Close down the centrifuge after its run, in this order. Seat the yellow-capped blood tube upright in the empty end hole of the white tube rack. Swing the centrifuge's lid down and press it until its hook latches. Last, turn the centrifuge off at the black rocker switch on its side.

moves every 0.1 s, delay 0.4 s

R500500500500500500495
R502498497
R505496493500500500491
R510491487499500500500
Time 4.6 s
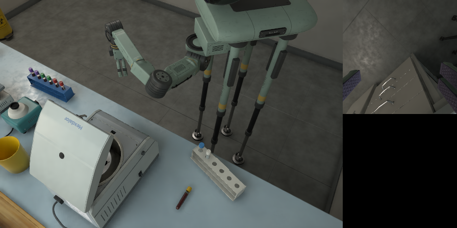C552 R433758525500600500522500402120e486716454

R515487479498499500494
R520482472498499500500
R525478466498499500494e537492485
R528476462498498500500e544487487
R529476460497498500493e548487488
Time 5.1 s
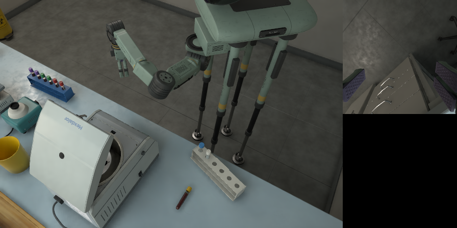C552 R436756521500600499522499402109e489715452

R529477459497497500500e549489491
R529478458497497500493e554485495
R529480459497496500500e555485499
R529481458497496501494e551492500
R528483455497495501500e551494503
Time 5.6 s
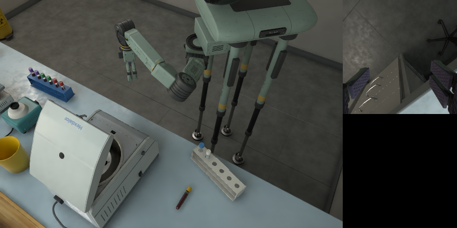C552 R450744501498600495525496403096e510711445

R527485454497494501494e549496505
R527487455497494501500e546497508
R526489453498494502493e545500509
R525491453498493502500e540501510
R524493453497493502493e536500512
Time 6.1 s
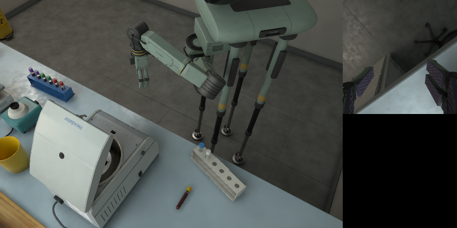C552 R465734478497599490533492406086e539706444

R524495450497492502500e532504510
R523496450498492502494e528502511
R522498450498492503500e524503510
R521499450497491503494
R520501450497491503500
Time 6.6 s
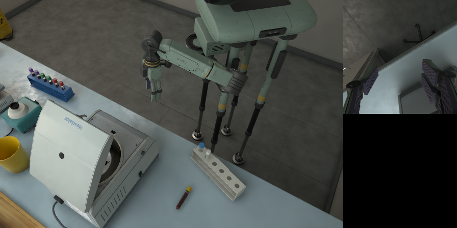C552 R479728453494599486545490411072e562706448

R520503449498491503500e512507503
R519504449498491503500e510501505
R519505450498490503500e507503503
R518507449498490503500e504507500
R518508447498489504500
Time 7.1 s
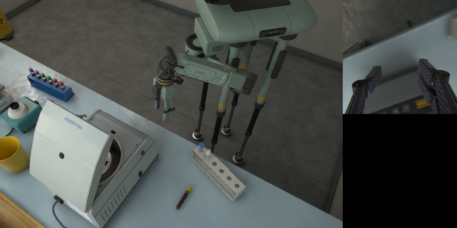C552 R491728425491598482559491420063e574710452

R518509448498489504500
R516510450498489504500
R516511450498490503500
R517512449498490503500
R515511455498491503500
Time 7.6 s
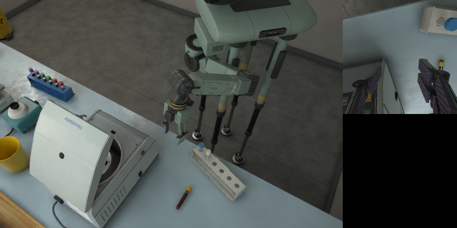C552 R502731397489597479573493432063e577713453

R513509462498493502500
R509507472498495501500
R506505481
R503503489499499501500
hold
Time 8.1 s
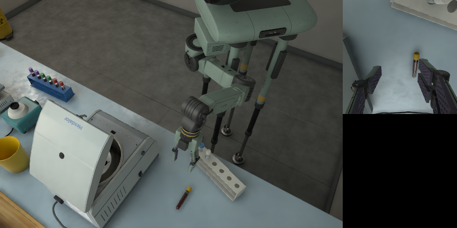C552 R511737372487596475584497446063e573717449

hold
hold
R500501499500500500491
R500504498
R501509496499501500483
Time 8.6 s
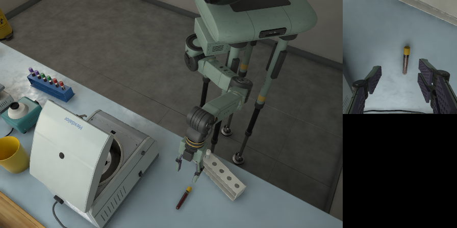C552 R514738365487596474586498449063e570718447

R502516494498501501500
R503522492498501501488
R503528490498502501500
R503530490498502501492
R503528492498501501500
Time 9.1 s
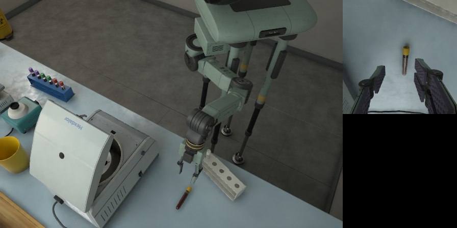C552 R514741363486595473586497449046e571719447

R502524495
R502519497
R501514499
R500509500
R500505500
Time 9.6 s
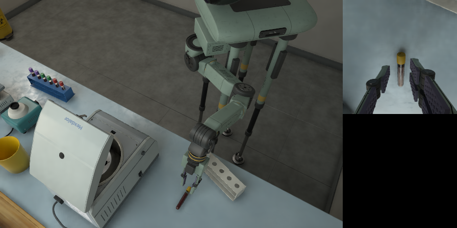C552 R516756359484594470584497447034e574728447

hold
hold
R500500500500500500466
hold
hold
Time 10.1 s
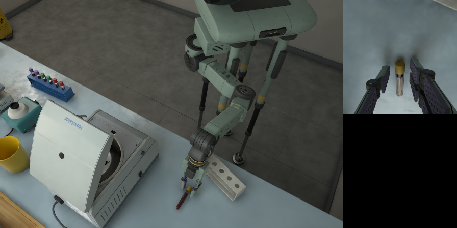C552 R516762358484594470584497447034e576732447

hold
hold
hold
hold
hold
hold
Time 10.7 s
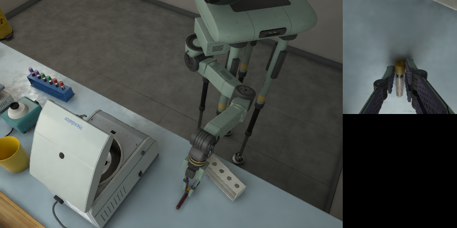C552 R516762358484594470584497447017e576732447

hold
R500496500
R500491499500498502500
R500485499500494506500
R501480499501489511500
R502474498503482517500
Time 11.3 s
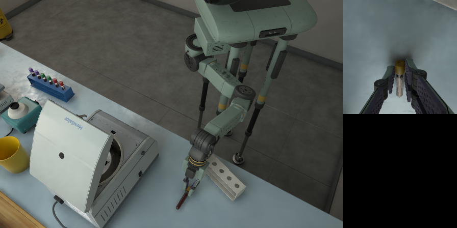C552 R516762358484594470584497447016e576732447

R503472496506477522500
R503473495508472527500
R504477495511470530500
R505479495514470531500
R505482495517471531500
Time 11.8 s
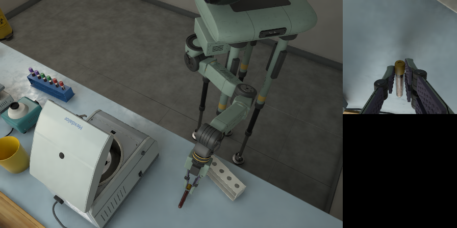C552 R517753357475591468591512461016e577730448

R504484495520472530500
R505486494523473530500
R506487495525475530500
R506489495527477529500
R506489494529478528500
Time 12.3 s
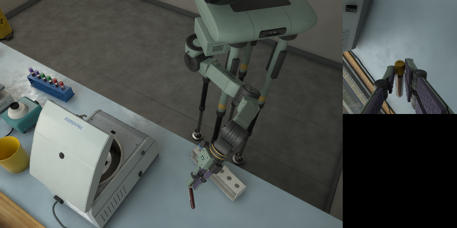C552 R519740355446577466576562520016e582735450

R505491494531480527500
R506492494532482526500
R507493494532484525500
R506495495528487521500
R505496495523490516500
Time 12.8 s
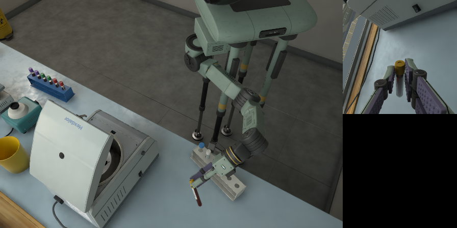C552 R522733352424557469516563576016e583740450

R504497496516493511500
R503498498510496507500
R502500499505498503500
hold
hold
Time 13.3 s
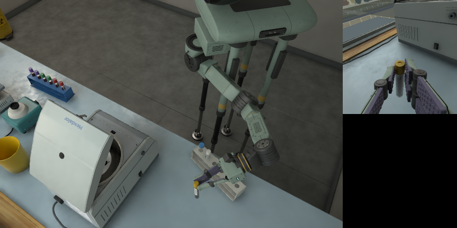C552 R525730349412538472474511596016e581742449

hold
hold
hold
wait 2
Re483517491
Re483518490
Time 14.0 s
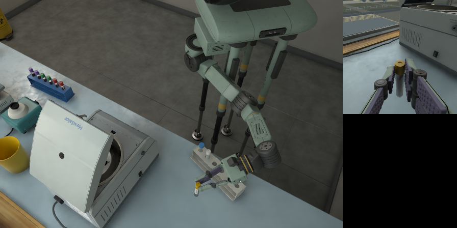C552 R526729348411536472470500596016e580743449

Re472527485
hold
hold
hold
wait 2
R504499501
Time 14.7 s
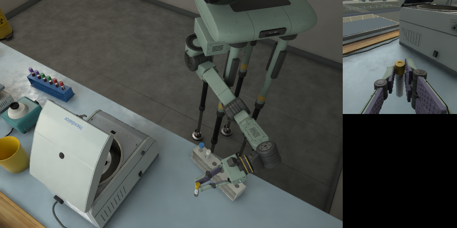C552 R526729348411536472471500596016e573750445

R510498502
R518496504
R524494506
R531491509
R536489510
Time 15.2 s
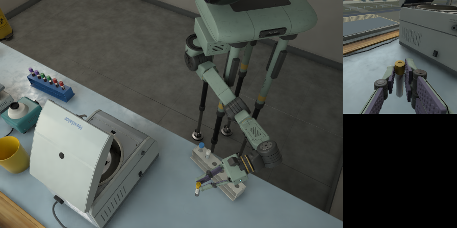C552 R527729349411536472470500596016e574749445

R538489510
R539490510
R538494510
R536497509
R529502507
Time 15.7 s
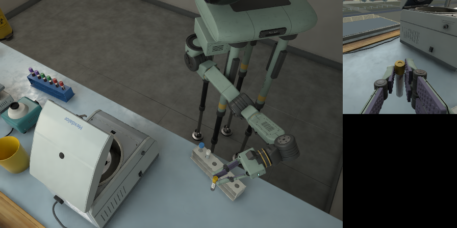C552 R543725353411535472470500595016e579745448

R523505506
R515507504
R509507502
hold
hold
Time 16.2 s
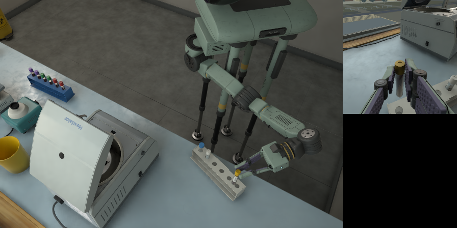C552 R562723357411535472470500596016e584737451

R500500500
hold
hold
R500502500
R501504500
R502507500
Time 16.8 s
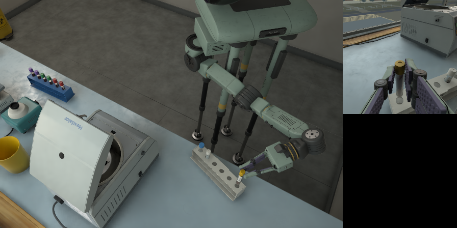C552 R565725358411536472470500596016e585736452

R501509501
R501511501
R501513500
R500515500
R500518500
R500520500
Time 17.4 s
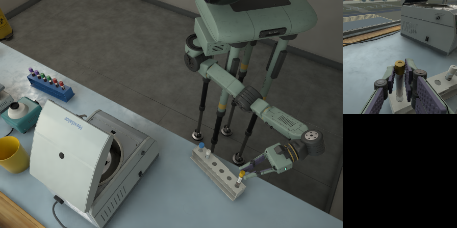C552 R565728358411536472470500596016e586739452

R500520500
R500518500
R500514500
R500510500
R500506500
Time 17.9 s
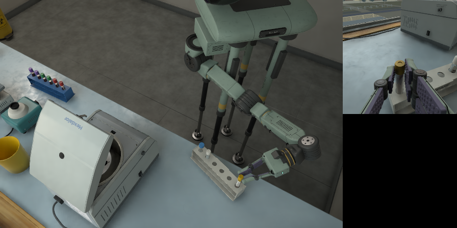C552 R565737358411536472470500596016e587747453

hold
hold
hold
R500500500500500500517
hold
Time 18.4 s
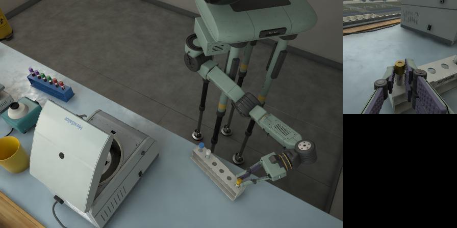C552 R565744358411535472470500596016e588752454

hold
hold
hold
hold
R501498500
R502493501
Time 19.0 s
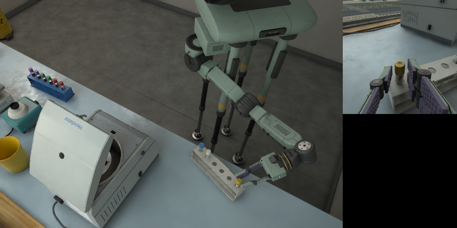C552 R566744358411536472470500596030e588752454

R502485501
R501477502
R497467503499501501500
R492458503499502501500
R484454503499502501500
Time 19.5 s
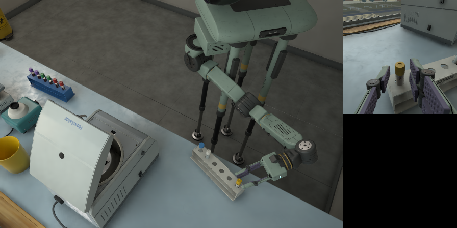C552 R566743358411536472470500596033e588751454

R476454503498502501500
R469454503498502501500
R465455504498501502500e490490493
R463458504498501502500e488494494
R461460504498501502500
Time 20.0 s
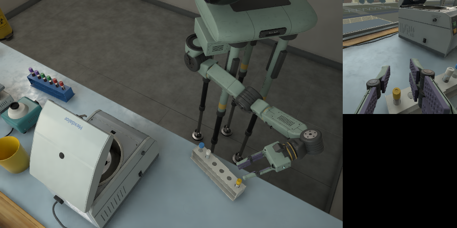C552 R563724360410534474473501596033e586739452

R458459504498500502494
R458462503498499503500
R457463503499499503488
R456465503499499503500
R454466502499499503494
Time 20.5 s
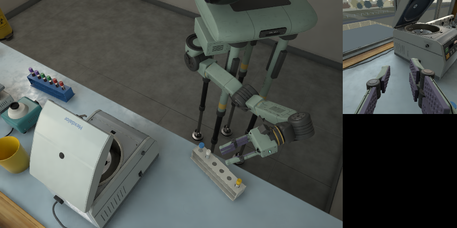C552 R543700362408531475475504597033e580732449

R453467501499498503500
R452469501499497503492
R452470501499496503500
R452472500500496503494
R450473499500496503500
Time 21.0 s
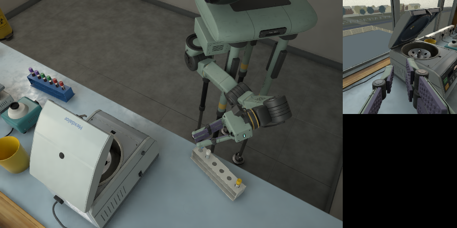C552 R519680364407526473473505596018e572726446

R448475498500495503493
R447476498500494504500
R447478498500493504500
R446480497500492504500
R445484496500491504500e470492498
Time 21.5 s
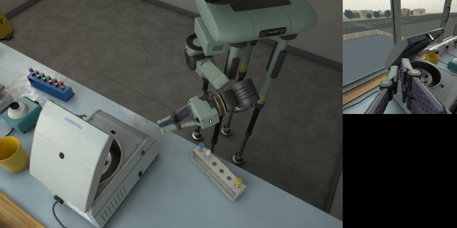C552 R493664364408522467467504594004e560718443

R445487495500490504500
R447492494500490504500
R450495495500491504500
R457500495501492504500
R466503496501494503500
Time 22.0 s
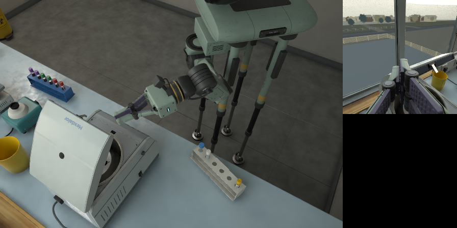C552 R463652362412516456455501589000e545711442

R475504497500496502500
R485504498
R492503498500499500500
hold
hold
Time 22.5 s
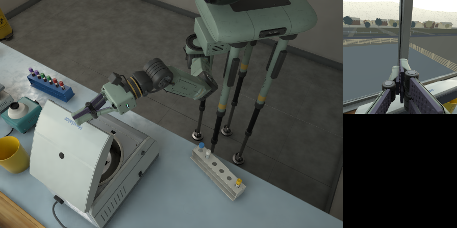C552 R438650360418511444443496582000e530707443

R501501500
hold
hold
R500505501
R501510502
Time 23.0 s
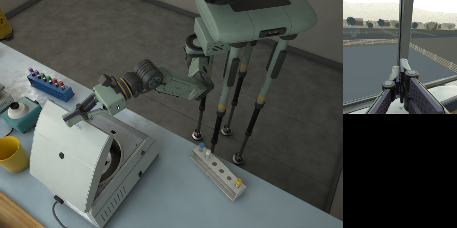C552 R433651360419511442441496581000e527707443

R504517506501500498500
R507522512503500496500
R511526520504499494500
R514528526505499492500
R514532527507499491500
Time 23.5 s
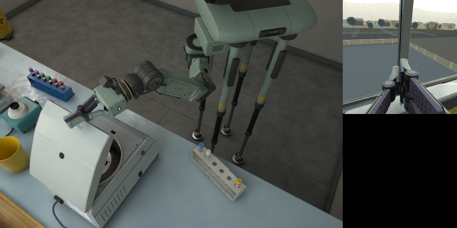C552 R434654360419511442441496581000e529709442

R513533527508500489500
R511534524509500488500
R509537522509499488500
R507539519509499488500
R505538515509499489500
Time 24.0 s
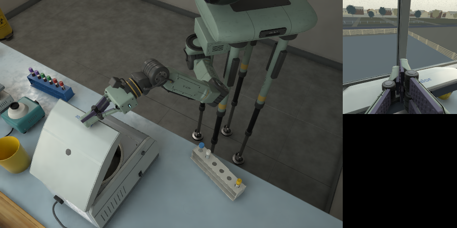C552 R440668371423524442439497579000e544715441

R503533510508499491500
R502528507506500492500
R501521505505500494500
R500516503504500496500
R500511502502500497500
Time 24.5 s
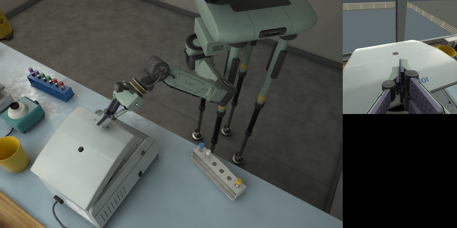C552 R445687382431548446437497578000e552715442

R500509501501500497500e497504498
R500508500501500498500e498504498
R499506500
R500504500
R500503500
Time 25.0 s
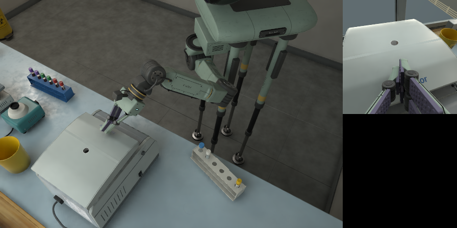C552 R446698385437559450436498577000e552716442

hold
hold
R502499498500499500500
R506495496499498500500
R513488492495497500500
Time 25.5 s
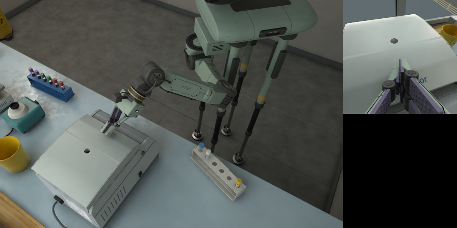C552 R446700385438560450436498577000e552718441

R520484488491495501500
R530483482488492502500
R538486478486491502500
R542495477487492501500
R543506476489493501500
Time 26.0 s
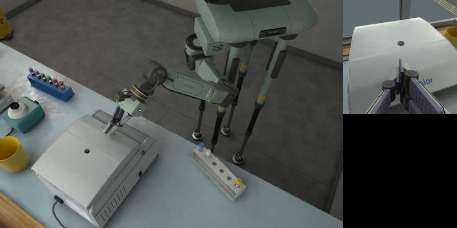C552 R449697382439557445434501575000e553717442

R541519478493496500500
R536530481498500499500
R531540484503503499500
R524546488507506498500
R518551493511508497500
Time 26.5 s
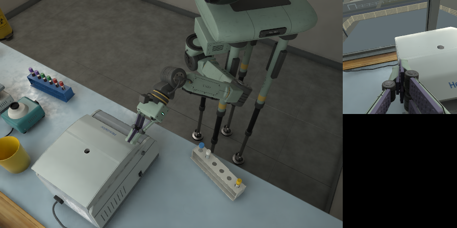C552 R471695370447541426424515563000e569721446

R513553496514509497500
R507555499515510496500
R503556501516511496500
R498549504514510497500
R496545505512508497500
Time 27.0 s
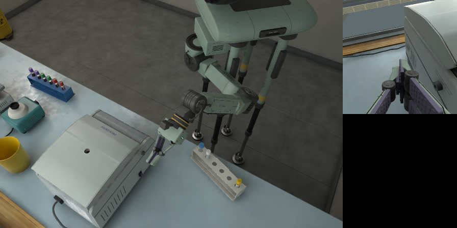C552 R485719364442551436430510571000e580736448

R494536506508506498500
R494526505505503499500
R495516504
R496508502
R498503501
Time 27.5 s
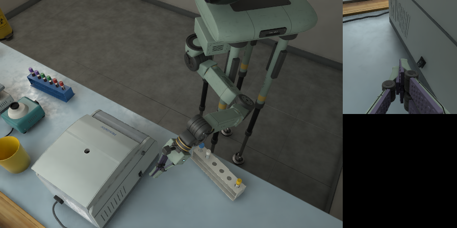C552 R485746365437567461444495583000e578747447

hold
hold
hold
R498501501
R496503502
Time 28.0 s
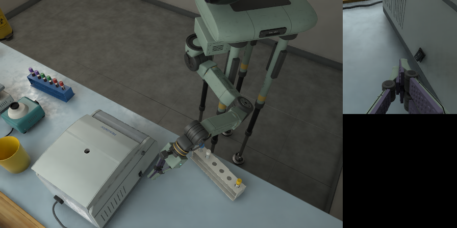C552 R483752367437569464445493583000e577751447

R493506504
R490507505
R490507506
R492505505
R493504504
R494503504
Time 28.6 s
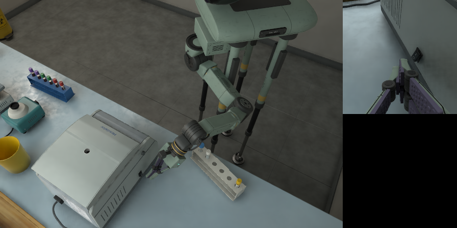C552 R480754368437569464445493583000e577752447

R495502503
R495502503
hold
hold
R501498500
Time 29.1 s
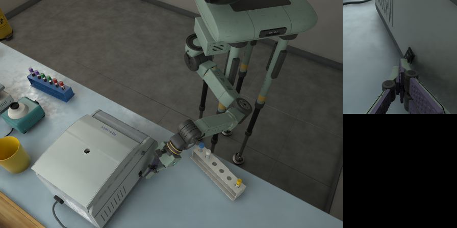C552 R477756370437568464445493583000e576753447

R505495498500501500517
R513489496
R520483494500500500540
R523475494500500500538
R523470496500500500540
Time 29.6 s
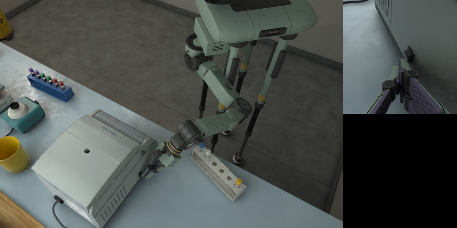C552 R477756370437569464445493583000e576753447

R523465498500500500540
R520464500500500500540
R517467500500500500532
R514473500
R510480500
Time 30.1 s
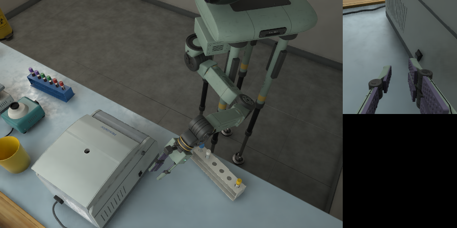C552 R488744368437569464445493583033e579748448

R507487500
R504494500
R501499500
hold
hold
